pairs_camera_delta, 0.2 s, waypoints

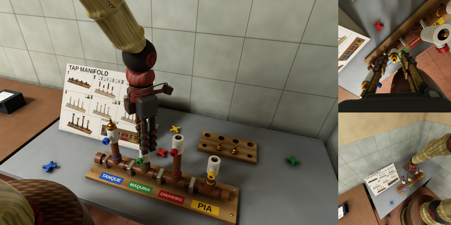R -77 92 676, -2 83 56, 54 48 -69, 41. Base. Camera 638, 2 -82 -57

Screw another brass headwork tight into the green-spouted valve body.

position x=+0 y=+0 z=+0 rotation rx=-0.1 ry=-0.2 rz=+0.1 grip=-40 | base forward=+0 left=+1 turn_left=+0.0
